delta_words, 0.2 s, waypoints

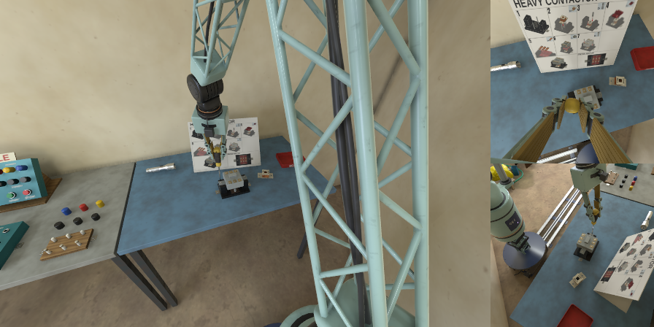R -128 476 684, -1 96 28, 100 4 -8, 31. Base. Head -20 38. Camera 725, 0 61 79, 100 0 0

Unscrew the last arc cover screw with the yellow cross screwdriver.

R away 1 cw 13 tipright 1 close 31 B500500500 E497500
